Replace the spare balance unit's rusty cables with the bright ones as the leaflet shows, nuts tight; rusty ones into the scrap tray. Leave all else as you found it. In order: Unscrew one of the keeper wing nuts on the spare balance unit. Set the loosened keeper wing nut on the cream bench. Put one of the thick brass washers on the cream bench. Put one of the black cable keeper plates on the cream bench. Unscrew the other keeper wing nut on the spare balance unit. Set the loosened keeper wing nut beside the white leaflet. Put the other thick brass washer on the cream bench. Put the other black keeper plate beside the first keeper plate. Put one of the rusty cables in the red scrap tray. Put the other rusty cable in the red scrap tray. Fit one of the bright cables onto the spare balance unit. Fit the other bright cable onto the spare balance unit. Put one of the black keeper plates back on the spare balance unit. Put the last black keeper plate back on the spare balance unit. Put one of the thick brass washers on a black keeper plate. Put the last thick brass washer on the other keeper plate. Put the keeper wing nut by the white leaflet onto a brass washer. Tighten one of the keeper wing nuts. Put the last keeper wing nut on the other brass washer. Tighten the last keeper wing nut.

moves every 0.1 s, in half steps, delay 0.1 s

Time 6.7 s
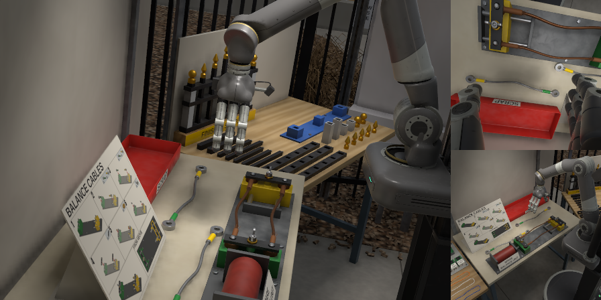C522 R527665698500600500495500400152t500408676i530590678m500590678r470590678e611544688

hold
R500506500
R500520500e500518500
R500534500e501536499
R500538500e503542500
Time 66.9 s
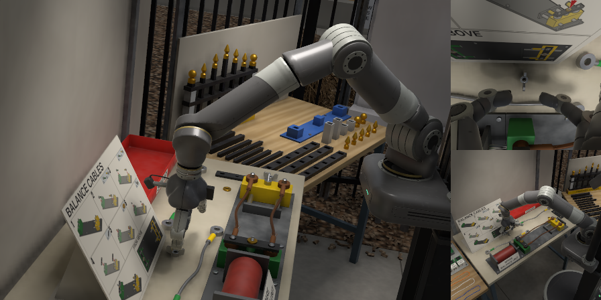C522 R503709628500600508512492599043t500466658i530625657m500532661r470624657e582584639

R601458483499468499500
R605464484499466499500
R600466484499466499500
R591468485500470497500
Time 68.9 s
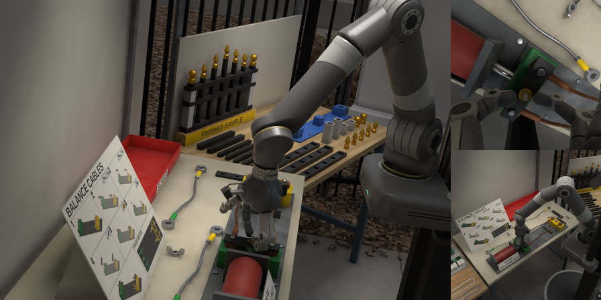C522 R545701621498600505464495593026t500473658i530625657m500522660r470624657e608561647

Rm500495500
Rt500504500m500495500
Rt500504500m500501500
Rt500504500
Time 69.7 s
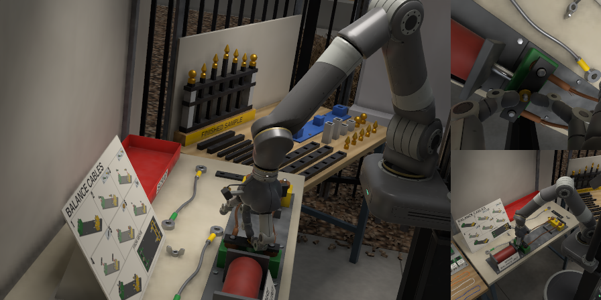C522 R546702621498600505464495593016t500478658i530623658m500517660r470623658e608561647

R500496500t500503499i500493505r500492506
Rt500504499i500492506m500492497
Rt500505498m500491496r500495504
R500496500t500506497i500494504m500490495r500493505
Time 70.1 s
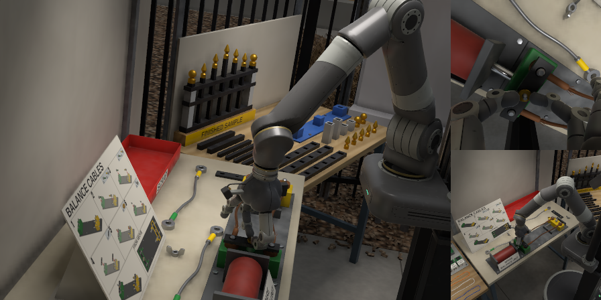C522 R545702621498600505464495593015t500478658i530613666m500516661r470614666e608561647

R500492500i500492505m500489494r500493505
R500486500t500507497i500493504m500488494r500496503
R500480500i500493504m500487494r500497502
R501476499t500508496i500493504m500486493
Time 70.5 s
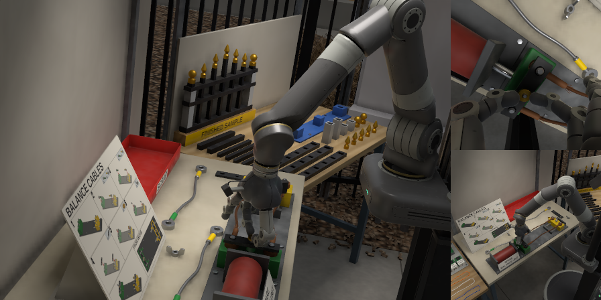C522 R545699621498600505464495593015t500478658i530605671m500516661r470608670e609560648

R501480499
R500486500i500494503m500486492r500498501
R499492501i500495502r500497501
hold
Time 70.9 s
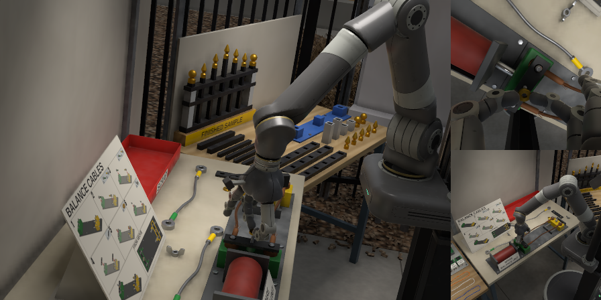C522 R545695621498600505464495593015t500478658i530598675m500516661r470605672e611559649

Rr500496502
Ri500499501r500494503
R500502503
R496504520500504500500
R488506540500508500500i500499500r500496501
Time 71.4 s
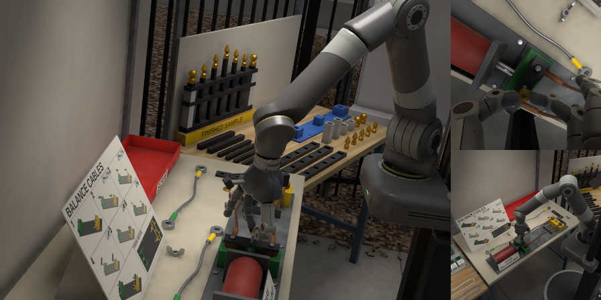C522 R545695621498600505464495593015t500477658i530596676m500516661r470599675e611559649

R481506561500512500500
R475510577500516500500
R470514594501520501500
R468516608501522501500
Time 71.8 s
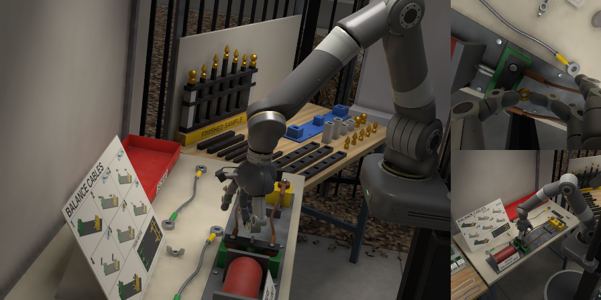C522 R542697631499600505471495596015t500477658i530594676m500516661r470595676e609558653

R466516614501524501500
R465516618503524500500
R463516617503524500500
R465516616501524501500
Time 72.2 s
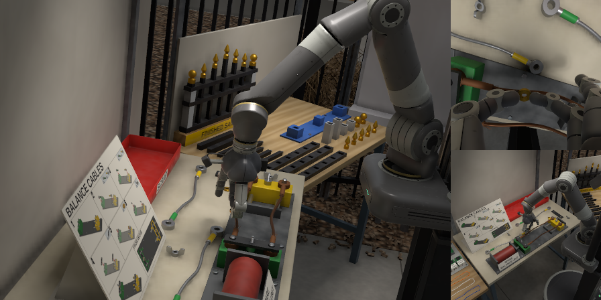C522 R535700655499600507488493599015t500477658i530594676m500516661r470595676e602560658

R466518614501524501500
R466524611503522500500e451524537
R471542590503518500500
R481560563501512501500
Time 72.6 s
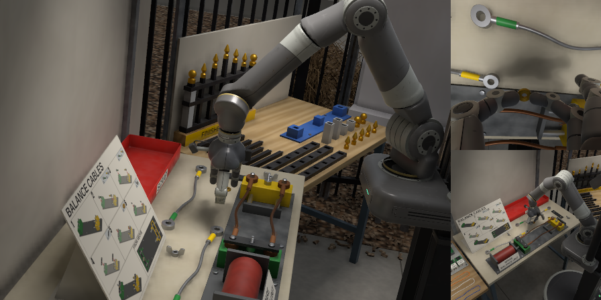C522 R525705684501600508509492599015t500477658i530594676m500516661r470595676e591565666

R489562533501506501500
R498554511501504501500
R501536501
R500520500
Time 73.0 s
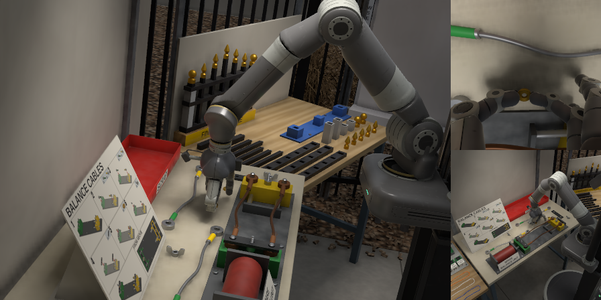C522 R522718694502600508515491598015t500477658i530595676m500516661r470595676e581573669

R500508500
hold
hold
R500502500t500506497m500489494
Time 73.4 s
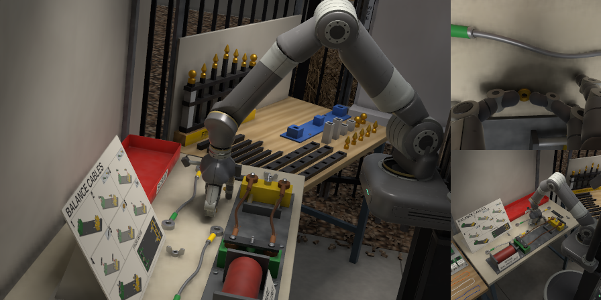C522 R522721694502600509516491598015t500477658i530595676m500516661r470595675e579574668

Rt500502499m500496498
Rt500499500m500501500
Rt500498500m500502500
Rt500496500m500504500
Rt500495500m500505500
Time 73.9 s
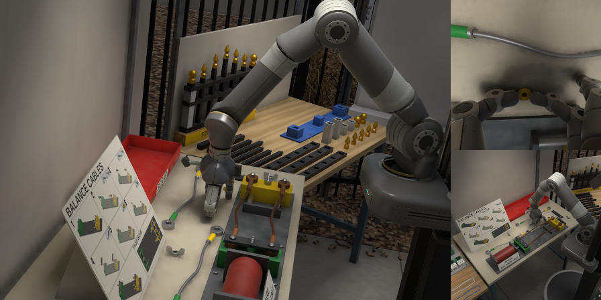C522 R522721694502600509516490598016t500477658i530595676m500516661r470595675e579574668

Rt500489500i500512494m500513500r500511494
Rt500487501i500518490m500516499r500517491
Rt500490501i500521488r500526484
Ri500517488r500516490
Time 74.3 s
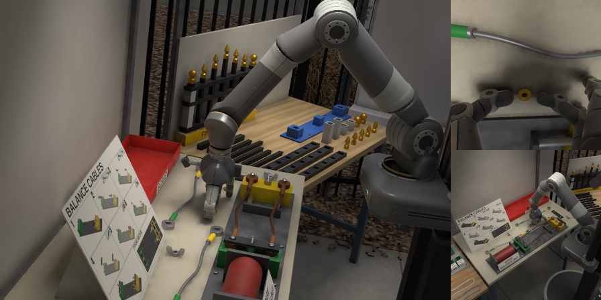C522 R522721694502600509516491598036t500468658i530604671m500527661r470604671e579575668

Ri500513490r500512491
Rt500499499r500506495
Rt500500499
Rt500501499
